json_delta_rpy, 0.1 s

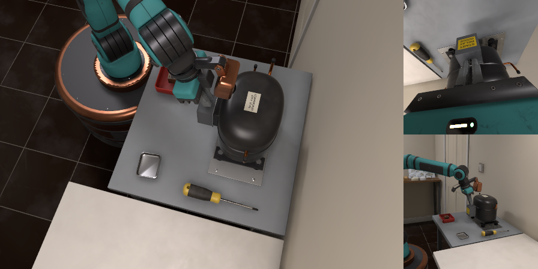R 645 -129 157, 32 13 -94, -38 92 0, 8. Camera 876 -419 864, -24 27 -93, 79 61 -3

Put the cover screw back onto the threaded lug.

{"arm": {"position": {"x": 0.3, "y": -0.4, "z": -1.0}, "grip": 0.05}}
